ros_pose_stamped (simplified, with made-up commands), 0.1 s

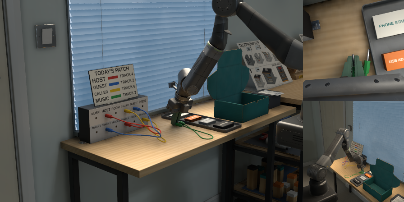R 666 149 16, 37 -2 -93, -6 -100 0, 5. Base. Camera -649 1479 552, 72 -65 -23, -67 -74 -1
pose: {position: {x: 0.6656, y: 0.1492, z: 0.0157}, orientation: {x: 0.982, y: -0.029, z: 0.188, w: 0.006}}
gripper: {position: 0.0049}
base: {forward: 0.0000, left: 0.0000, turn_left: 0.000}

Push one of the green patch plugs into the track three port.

pose: {position: {x: 0.6671, y: 0.1652, z: 0.0159}, orientation: {x: 0.982, y: -0.008, z: 0.190, w: -0.001}}
gripper: {position: 0.0000}
base: {forward: -0.0001, left: 0.0000, turn_left: 0.000}
